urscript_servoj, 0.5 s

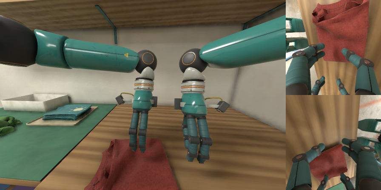R joints 93 30 -85 75 106 -87 -125, 434 -32 86, -30 -4 -95, -95 -12 30, 44, tips 0 -31 145, 12 30 147, -12 30 147. L joints 81 43 -72 89 -82 91 69, 419 105 88, -30 -3 -95, 95 13 -30, 43, tips 0 31 146, 12 -30 146, -12 -30 146. Torso joints 480. Base. Head 17 14. Camera 194 27 286, 93 29 -24, 30 -95 0
servoj([1.6215, 0.5154, -1.4775, 1.3073, 1.8415, -1.5252, -2.1880]) # right
rq_move(167) # right
set_thumb([0.000, -0.031, 0.145]) # right
set_index([0.012, 0.030, 0.147]) # right
set_middle([-0.012, 0.030, 0.147]) # right
servoj([1.4167, 0.7560, -1.2556, 1.5492, -1.4227, 1.5912, 1.1995]) # left
rq_move(167) # left
set_thumb([0.000, 0.031, 0.146]) # left
set_index([0.012, -0.030, 0.146]) # left
set_middle([-0.012, -0.030, 0.146]) # left
set_torso([0.480])
set_base([0.000, 0.000, 0.0000])
set_head([0.3054, 0.2474])

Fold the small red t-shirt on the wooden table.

servoj([1.6234, 0.5195, -1.4774, 1.3204, 1.8409, -1.5237, -2.1785]) # right
rq_move(166) # right
servoj([1.4163, 0.7614, -1.2544, 1.5622, -1.4231, 1.5896, 1.2070]) # left
set_base([0.066, 0.005, 0.2048])
